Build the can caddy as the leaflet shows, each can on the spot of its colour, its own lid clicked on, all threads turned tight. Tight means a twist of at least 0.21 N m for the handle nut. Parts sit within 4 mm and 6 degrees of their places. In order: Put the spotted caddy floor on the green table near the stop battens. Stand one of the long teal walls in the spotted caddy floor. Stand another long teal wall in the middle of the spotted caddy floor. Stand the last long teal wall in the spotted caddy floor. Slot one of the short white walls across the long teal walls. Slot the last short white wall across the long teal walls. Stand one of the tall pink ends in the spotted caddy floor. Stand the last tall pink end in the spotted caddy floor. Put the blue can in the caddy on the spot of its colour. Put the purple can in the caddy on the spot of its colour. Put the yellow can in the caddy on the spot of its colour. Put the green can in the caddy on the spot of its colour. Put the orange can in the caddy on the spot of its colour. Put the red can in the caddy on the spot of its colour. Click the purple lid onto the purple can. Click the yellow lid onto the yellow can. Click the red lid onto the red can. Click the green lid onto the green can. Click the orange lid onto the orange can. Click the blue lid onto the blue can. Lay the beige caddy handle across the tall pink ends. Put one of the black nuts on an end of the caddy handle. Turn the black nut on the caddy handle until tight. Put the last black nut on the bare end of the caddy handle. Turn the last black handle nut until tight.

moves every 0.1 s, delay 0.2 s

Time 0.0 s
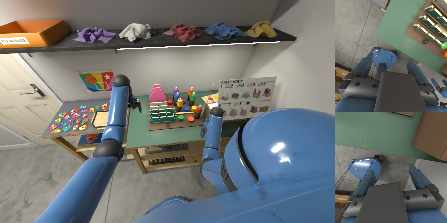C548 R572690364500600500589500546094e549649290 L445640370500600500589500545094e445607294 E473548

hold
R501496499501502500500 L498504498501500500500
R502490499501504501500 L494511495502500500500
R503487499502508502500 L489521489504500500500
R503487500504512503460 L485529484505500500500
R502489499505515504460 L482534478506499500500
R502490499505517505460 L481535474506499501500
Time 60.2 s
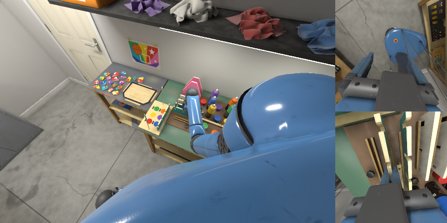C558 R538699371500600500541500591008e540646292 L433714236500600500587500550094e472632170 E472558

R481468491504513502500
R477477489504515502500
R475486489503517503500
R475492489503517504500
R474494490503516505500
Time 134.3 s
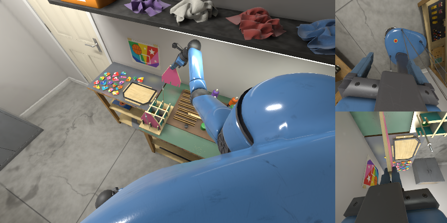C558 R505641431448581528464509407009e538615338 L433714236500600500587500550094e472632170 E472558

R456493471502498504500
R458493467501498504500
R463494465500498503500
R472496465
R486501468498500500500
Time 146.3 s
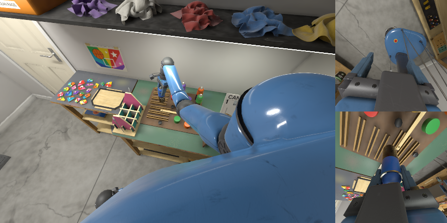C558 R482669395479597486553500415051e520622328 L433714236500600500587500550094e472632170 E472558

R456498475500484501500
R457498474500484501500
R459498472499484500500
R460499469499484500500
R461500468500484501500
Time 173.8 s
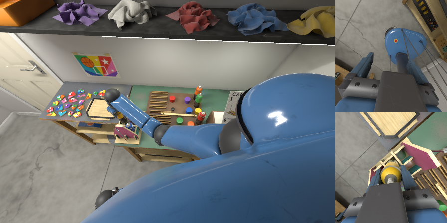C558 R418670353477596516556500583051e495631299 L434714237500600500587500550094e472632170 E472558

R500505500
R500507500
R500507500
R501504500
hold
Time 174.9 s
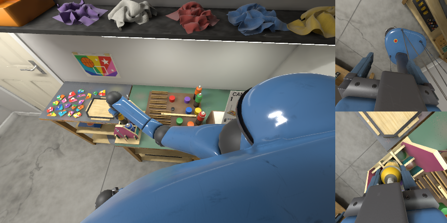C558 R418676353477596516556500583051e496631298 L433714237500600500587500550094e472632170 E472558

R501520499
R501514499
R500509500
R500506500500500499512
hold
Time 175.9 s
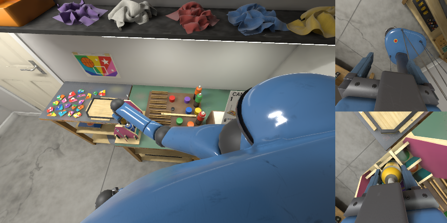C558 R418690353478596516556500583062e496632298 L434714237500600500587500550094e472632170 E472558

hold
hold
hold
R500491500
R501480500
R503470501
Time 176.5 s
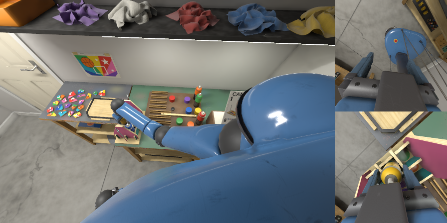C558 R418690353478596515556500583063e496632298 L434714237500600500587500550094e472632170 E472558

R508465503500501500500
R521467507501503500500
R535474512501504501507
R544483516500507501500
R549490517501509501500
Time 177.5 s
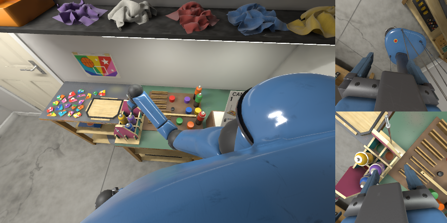C558 R452669365478595523573500568070e516642295 L433714236500600500587500550094e472632170 E472558

R550501518502512501500
R550502518502512501500
R549502517502512501500
R549501517503512501500
R550501518503513500500
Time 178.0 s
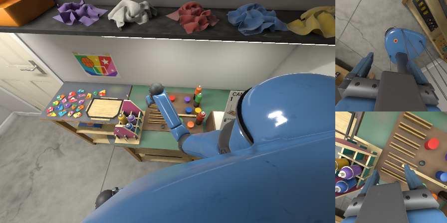C558 R477670373481594530586500552070e526645292 L433714237500600500587500550094e472632170 E472558

R550501518502513500500
R549501517502512501500
R549501517503512500500
R550501518503512500500
R550501517502512500500
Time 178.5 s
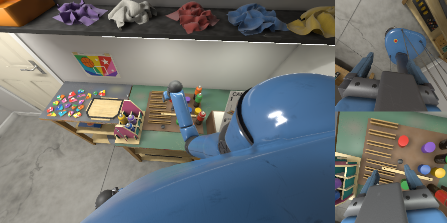C558 R505671383488592538595501530070e534646290 L434714237500600500587500550094e472632170 E472558

R550501517502512500500
R550501517503512500500
R550501517503512499500
R550501517502511499500
R549501517502509500500
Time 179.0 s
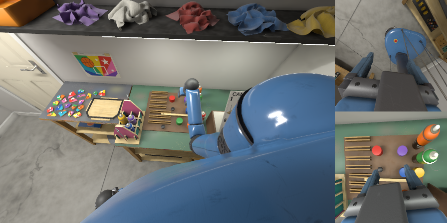C558 R536672393498590544600500505070e540646293 L433714237500600500587500550094e472632170 E472558

R545501515502506500500
R540501513501503499500
R530500510500502499500
R519500506
R509499503
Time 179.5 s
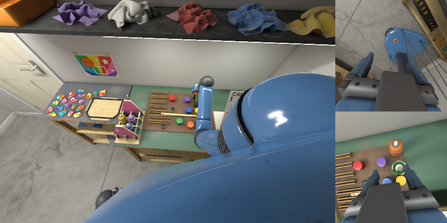C558 R559672401503588547600500493070e546644298 L433714237500600500587500550094e472632170 E472558

hold
hold
hold
R499507499
R498515499
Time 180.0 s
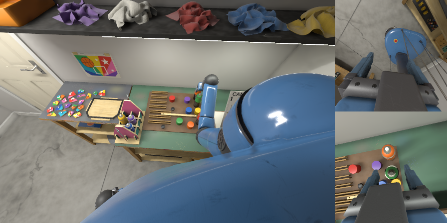C558 R565672403504588546600499492070e548643300 L434714237500600500587500550094e472632170 E472558

R498520499
R498524499
R499526500
R500525500
R500520500
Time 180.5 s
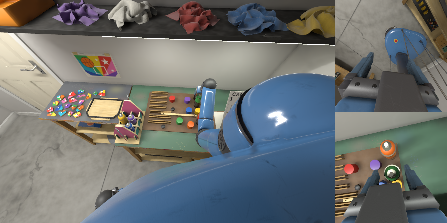C558 R564681402504589546600499492070e547644298 L433714237500600500587500550094e472632170 E472558

R500515500
R500508499
hold
hold
R500499500500500501460
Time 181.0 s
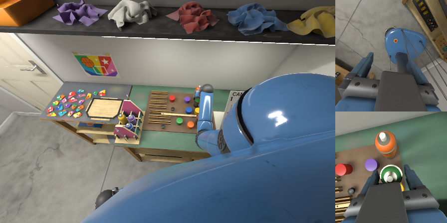C558 R564691402504588546600499492070e547644297 L433714236500600500587500550094e472632170 E472558

R500500500500500501460
R500500500500500500460
hold
hold
hold
hold
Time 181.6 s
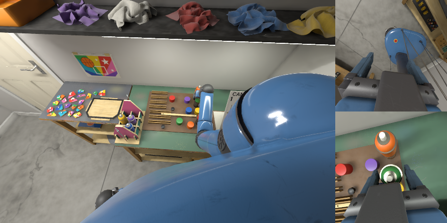C558 R564691402504588546600500492070e547644297 L433714236500600500587500550094e472632170 E472558

hold
R500500500500500500460
R500500500500500500490
R500500500500500500490
R500500500500500500490
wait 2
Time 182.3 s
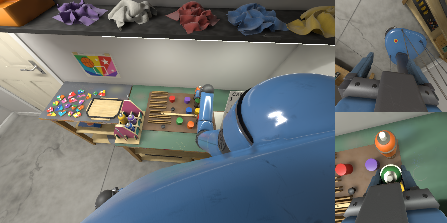C558 R564691402504588546600500492051e547644297 L433714237500600500587500550094e472632170 E472558

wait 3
R499491500
R497481498
R487475490
R475474481
R467477474
R461482470
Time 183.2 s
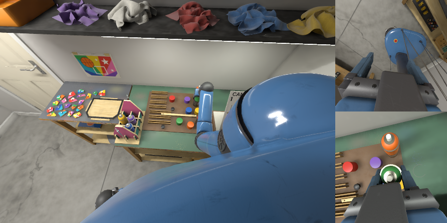C558 R559683399504589546600500492051e545645295 L433714236500600500587500550094e471632170 E472558

R459486469
R459487470
R459487470
R458487470
R457487471
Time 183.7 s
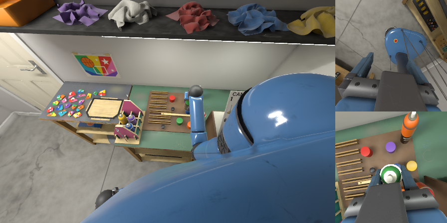C558 R538674383504588546600500492051e540648282 L434714237500600500587500550094e472632170 E472558

R456486473
R454486476
R453486478
R452486481
R451486485
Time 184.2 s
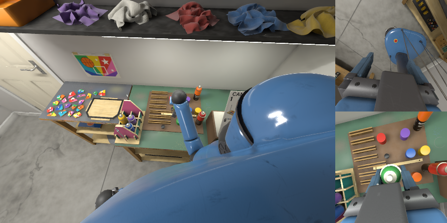C558 R513666368504588546600500492051e538649275 L433714237500600500587500550094e472632170 E472558

R449486488
R449486490
R449485493
R449485496
R449485499
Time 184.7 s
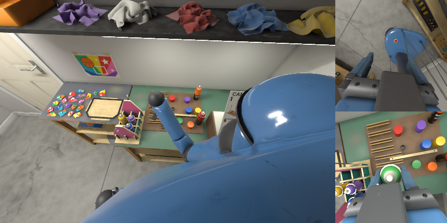C558 R483658361504589546600500492051e526647283 L433714236500600500587500550094e472632170 E472558

R449486502
R449486505501499500500
R449486507
R449488508
R450491509
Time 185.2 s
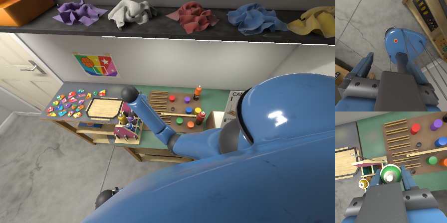C558 R457651362504588547600499492051e511641291 L433714236500600500587500550094e472632170 E472558

R450497509
R451505509
R457516508
R466526506
R477533504
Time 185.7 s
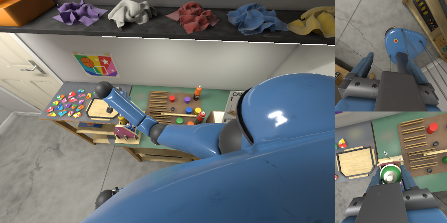C558 R427652368504588547600499492051e489625300 L434714236500600500587500550094e472632170 E472558

R487535502
R495529501
R500521500
R501511500
R501503500
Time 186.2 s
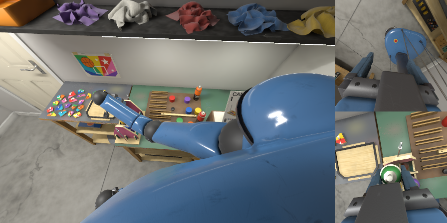C558 R420667369504588547600500492051e485623300 L434714236500600500587500550094e472632170 E472558

hold
hold
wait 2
R501502502
R501505504
R501505503
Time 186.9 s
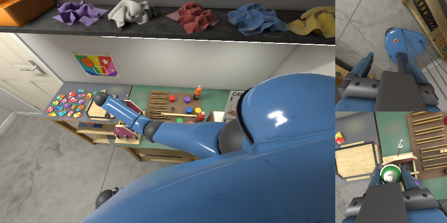C558 R420670370504588547600500492051e486623300 L434714237500600500587500550094e472632170 E472558

R500505501
R500507499
R500507499
R500504499
hold
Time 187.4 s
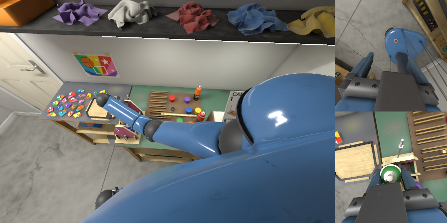C558 R420673371504588547600500492051e486623301 L434714236500600500587500550094e472632170 E472558

hold
R500509500
R500519500
R500524500
R500524499
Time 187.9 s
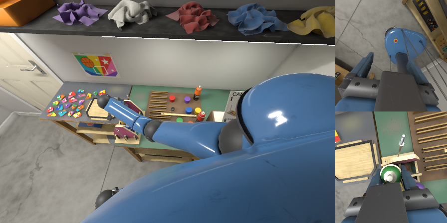C558 R420677371504588547600500492051e486623301 L433714237500600500587500550094e472632170 E472558

R500520499
R500514500
R500509500
R500505500500500500512
R500502499
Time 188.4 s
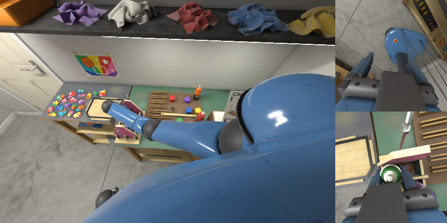C558 R420689371504588547600500492051e485621301 L434714236500600500587500550094e472632170 E472558

hold
hold
hold
hold
R501500500
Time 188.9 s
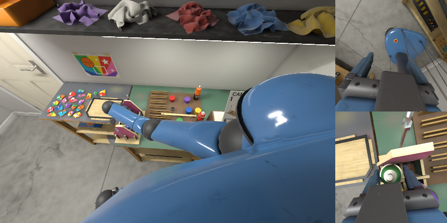C558 R420690371504588547600500492063e484621302 L434714236500600500587500550094e472632170 E472558

hold
hold
hold
R500490500
R500479500
R502468500
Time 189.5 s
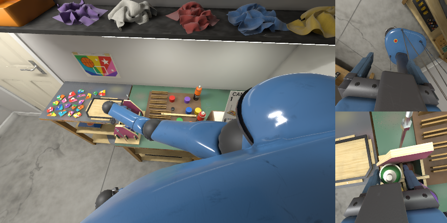C558 R420689371504588547600500492063e484621302 L433714237500600500587500550094e472632170 E472558

R505460500
R515459499499500500500
R526463498498500500507
R538472498498500500500
R547480498498500500500
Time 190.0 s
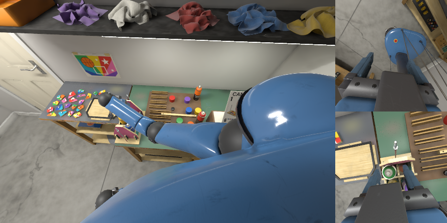C558 R425670370503589546600500493063e489625300 L434714237500600500587500550094e472632170 E472558

R552489498497501500500
R553496498497501499500
R554501497496500499500
R554504498496500500500
R554505499497501500500
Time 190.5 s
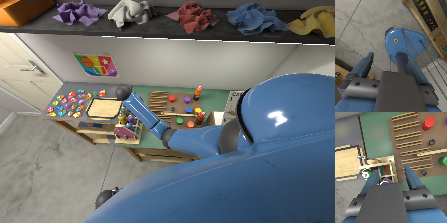C558 R451662369503591542600500493070e504637296 L433714237500600500587500550094e472632170 E472558

R554506501497501499500
R553505504496500499500
R553505507496500500500
R552505510497501500500
R552505512497500500500
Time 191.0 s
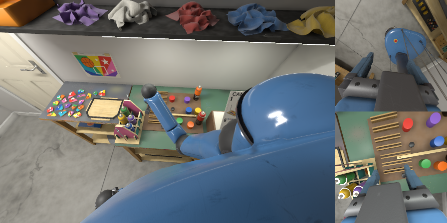C558 R484665370502594535600501493070e524645291 L433714237500600500587500550094e472632170 E472558

R551505515497500500500
R549505518497501500500
R548505521496500499500
R547505524497500499500
R545505527497501500500
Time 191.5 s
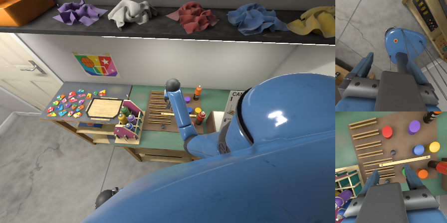C558 R510667377502596529600501492070e531646291 L433714237500600500587500550094e472632170 E472558

R543504528497500500500
R542503531497500500500
R541504533497500500500
R540504534497500500500
R539504535497501500500
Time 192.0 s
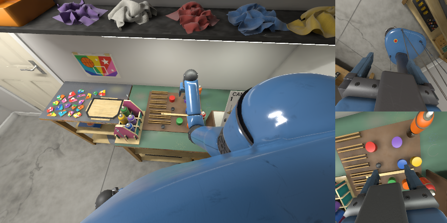C558 R537670395501597522600501492070e539640307 L433714237500600500587500550094e472632170 E472558

R538504535498501499500
R538503535498500499500
R535503533
R531503530500500500500
R523502522500500500500
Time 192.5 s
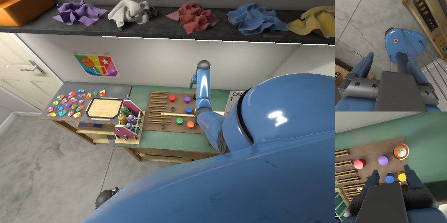C558 R559673414501598517600500492070e548628325 L433714236500600500587500550094e472632170 E472558

R515500514
R506500507
R501499502
hold
hold
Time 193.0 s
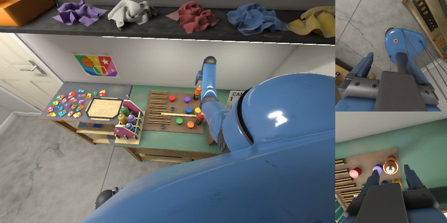C558 R566674421501599517600500492070e552620332 L433714236500600500587500550094e472632170 E472558

R498509499
R498519499
R498525500
R499528500
R499525500
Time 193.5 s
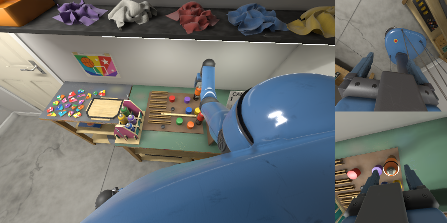C558 R565681421501599517600500492070e552621332 L433714237500600500587500550094e472632170 E472558

R500519500
R500510500
hold
hold
R500499499500500500460
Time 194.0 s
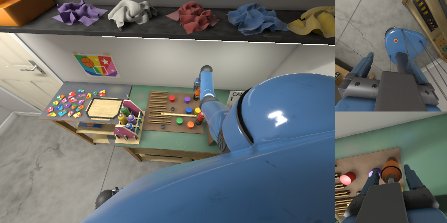C558 R565690421501598517600500492070e552620332 L433714236500600500587500550094e472632170 E472558

R500500500500500500460
R500500500500500500460
hold
R500500500500500500460
R500500500500500500490
R500500500500500500490
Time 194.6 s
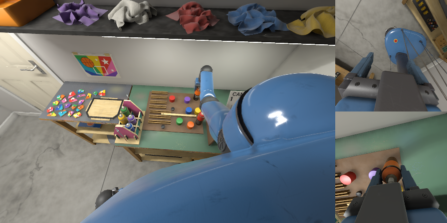C558 R565689421501598517600500492051e552620332 L433714236500600500587500550094e472632170 E472558

R500500500500500500490
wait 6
R500491500
R499481498
R495472490501500500500
R489467480
R483470470502500500500
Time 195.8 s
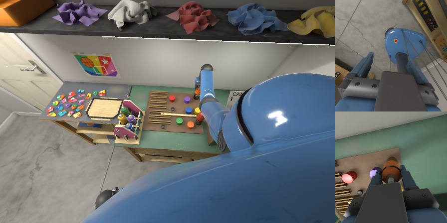C558 R565686420501598517600500492051e551621331 L433714236500600500587500550094e472632170 E472558

R478478462504500499500
R476486457504500499500
R475490456504500500500
R475493457505500501500
R475496457505500501500
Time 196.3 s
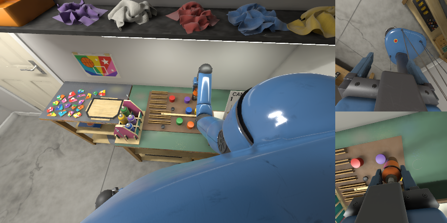C558 R554672401503597524600499492051e545639309 L433714237500600500587500550094e472632170 E472558

R474496456504500501500
R472496456503500501500
R469496459502499501500
R466496461502499501500
R463496464501500502500
